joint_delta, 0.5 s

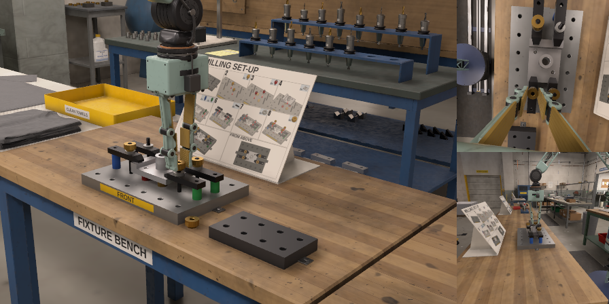R joints 4 41 101 0 38 -90, 810 -60 963, 0 0 -100, 100 -8 0, 29. Torso joints 159. Camera -124 -1056 1436, 70 63 -32, 67 -74 1

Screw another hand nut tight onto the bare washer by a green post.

R500500502500496895471
